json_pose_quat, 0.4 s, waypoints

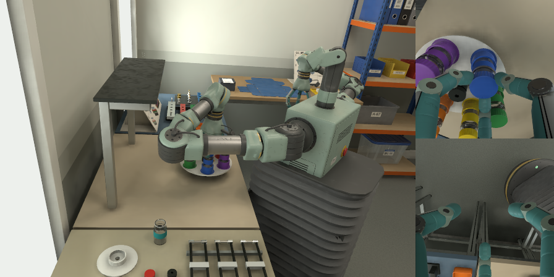R 294 -428 1007, 0 0 -100, -40 92 0, 73, tips 0 -44 146, 39 22 146, -38 22 146. L 345 233 952, 5 2 -100, -47 88 -1, 32, tips 0 23 146, 22 -12 146, -21 -12 146. Base. Camera -309 1082 1539, 55 -71 -44, -76 -64 7
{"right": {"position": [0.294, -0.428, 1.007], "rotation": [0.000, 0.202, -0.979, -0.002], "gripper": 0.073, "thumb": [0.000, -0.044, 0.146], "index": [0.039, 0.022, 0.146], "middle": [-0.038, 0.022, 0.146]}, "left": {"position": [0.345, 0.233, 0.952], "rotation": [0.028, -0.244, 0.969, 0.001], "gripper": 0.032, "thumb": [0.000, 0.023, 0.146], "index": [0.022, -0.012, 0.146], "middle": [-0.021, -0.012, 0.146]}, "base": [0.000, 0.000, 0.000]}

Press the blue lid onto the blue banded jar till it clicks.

{"right": {"position": [0.294, -0.427, 1.007], "thumb": [0.000, -0.045, 0.146], "index": [0.040, 0.023, 0.146]}, "left": {"position": [0.345, 0.234, 0.950], "gripper": 0.018, "thumb": [0.000, 0.018, 0.144], "index": [0.015, -0.008, 0.142], "middle": [-0.014, -0.008, 0.143]}, "base": [-0.001, 0.001, 0.000]}
